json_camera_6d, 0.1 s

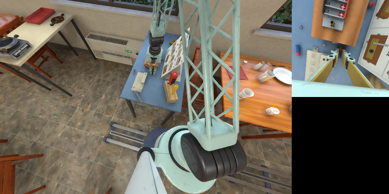R 69 -251 966, 0 43 90, 98 16 -8, 13. Base. Camera 792, 0 -43 -90
{"arm": {"position": [0.069, -0.251, 0.966], "rotation": [0.179, -0.889, 0.421, 0.984, 0.162, -0.076], "gripper": 0.013}, "base": [0.000, 0.000, 0.000]}

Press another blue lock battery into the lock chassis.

{"arm": {"position": [0.069, -0.252, 0.965], "rotation": [0.179, -0.889, 0.421, 0.984, 0.162, -0.076], "gripper": 0.007}, "base": [0.000, 0.000, 0.000]}
